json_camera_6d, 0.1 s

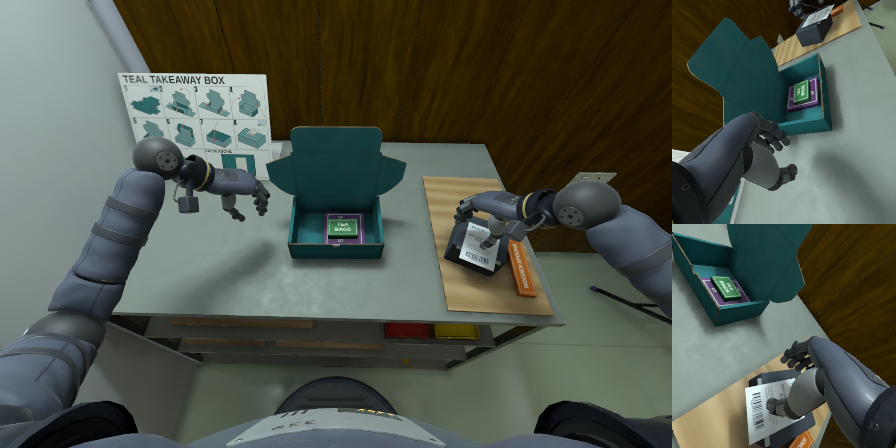R 304 16 608, 0 59 81, -44 -73 52, 58, tips 15 10 125, 21 83 125, 4 84 125, -12 84 122, -27 85 109. L -200 -25 641, 0 59 81, -88 38 -27, 30, tips 15 -24 124, 21 -69 126, 4 -69 125, -12 -69 121, -27 -71 109. Base. Head 0 54. Camera 1437, 0 -59 -81
{"right": {"position": [0.304, 0.016, 0.608], "rotation": [-0.896, 0.358, -0.262, -0.444, -0.726, 0.525], "gripper": 0.058, "thumb": [0.015, 0.010, 0.125], "index": [0.021, 0.083, 0.125], "middle": [0.004, 0.084, 0.125], "ring": [-0.012, 0.084, 0.122], "little": [-0.027, 0.085, 0.109]}, "left": {"position": [-0.200, -0.025, 0.641], "rotation": [0.470, 0.714, -0.518, -0.882, 0.382, -0.275], "gripper": 0.030, "thumb": [0.015, -0.024, 0.124], "index": [0.021, -0.069, 0.126], "middle": [0.004, -0.069, 0.125], "ring": [-0.012, -0.069, 0.121], "little": [-0.027, -0.071, 0.109]}, "base": [0.000, 0.000, 0.000], "head": [0.000, 0.943]}

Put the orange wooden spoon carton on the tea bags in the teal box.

{"right": {"position": [0.334, 0.029, 0.601], "rotation": [-0.821, 0.459, -0.341, -0.571, -0.661, 0.487], "gripper": 0.059, "thumb": [0.015, 0.010, 0.125], "index": [0.021, 0.083, 0.125], "middle": [0.004, 0.084, 0.125], "ring": [-0.012, 0.084, 0.122], "little": [-0.027, 0.086, 0.109]}, "left": {"position": [-0.200, -0.025, 0.641], "rotation": [0.470, 0.715, -0.518, -0.883, 0.381, -0.275], "gripper": 0.030, "thumb": [0.015, -0.024, 0.124], "index": [0.021, -0.070, 0.126], "middle": [0.004, -0.069, 0.125], "ring": [-0.012, -0.069, 0.121], "little": [-0.027, -0.071, 0.109]}, "base": [0.000, 0.000, 0.000], "head": [0.000, 0.943]}
